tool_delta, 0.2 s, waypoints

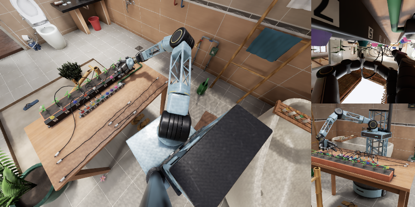R -375 709 799, -93 23 -28, 29 0 -96, 5, tips 0 -18 158, 30 90 178, 0 10 160, -30 90 178. Base. Camera 830, 0 87 49, 100 0 0

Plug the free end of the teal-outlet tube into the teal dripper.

R504499505500500500495t500511493i500501500m500482489r500500500 B500500500
